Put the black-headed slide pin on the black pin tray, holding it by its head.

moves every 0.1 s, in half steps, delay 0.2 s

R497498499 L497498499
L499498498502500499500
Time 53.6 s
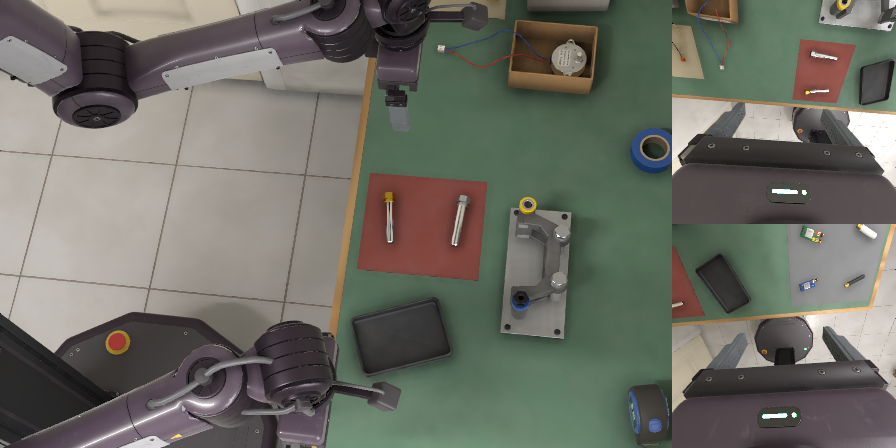C567 R463798317500600500485500401110e378752288 L491794421500600500485500401110e403749404

L509500495505498497500
L523504488509498492500
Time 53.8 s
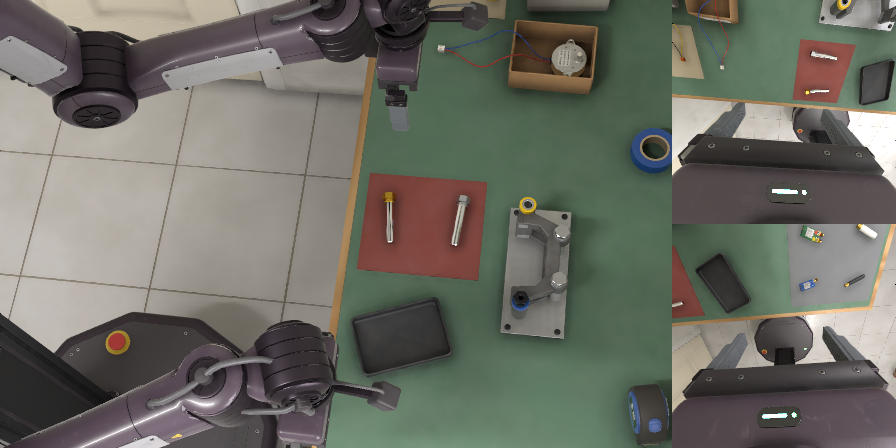C567 R463798318500600500485500401110e378752288 L491794422500600500485500401110e404749404

L538508479514496484500
L552512470517494478500
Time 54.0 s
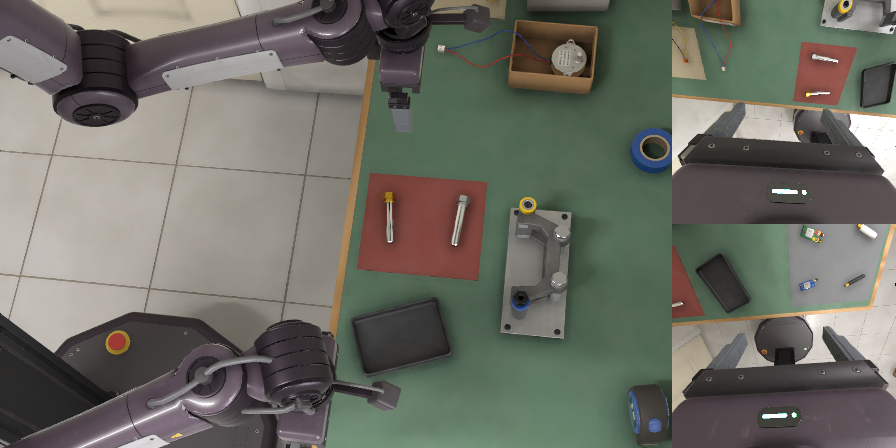C567 R463798318500600500485500401110e378752288 L493795421502600503486503401110e404749404

L563514461520494471500
L570514450521494466500e509496511
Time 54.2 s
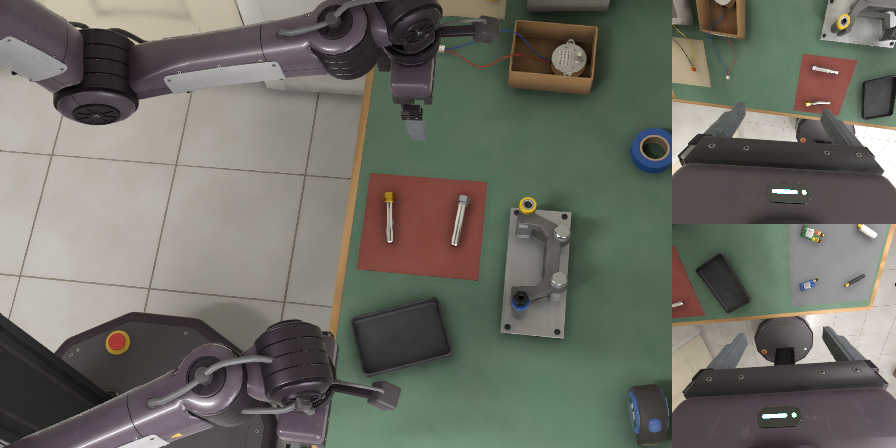C567 R463798318500600500485500401110e378752288 L498796418508599508489509401110e404749404

L575514435517496459500e509494515
L574516421511500453500e509494511
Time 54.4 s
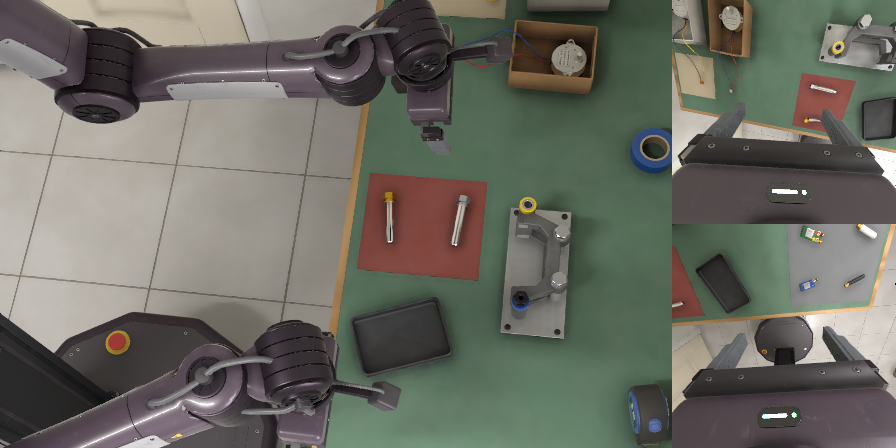C567 R463798318500600500485500401110e378752288 L506798414519597516492518402110e405749404

L564518409504502450500e510496508
L552522397497506450500e508496509
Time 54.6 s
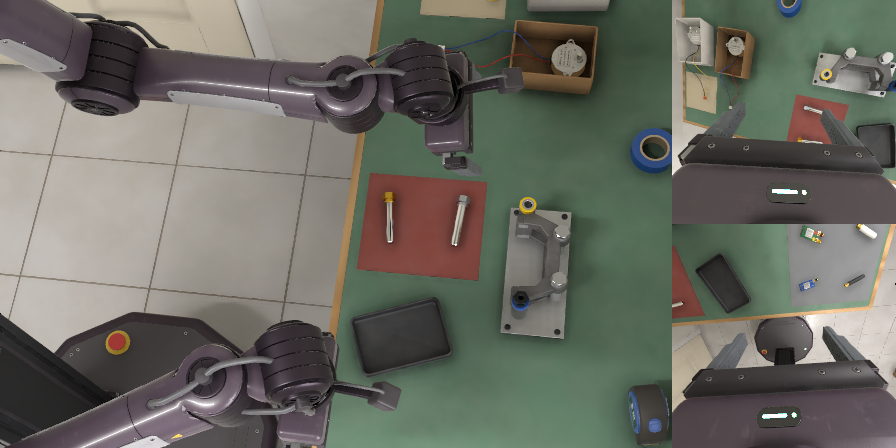C567 R463798318500600500485500401110e378752288 L514800406534592522497525403110e406748406

L539524391491510451500e509494511
L521526390484514456500e507494512
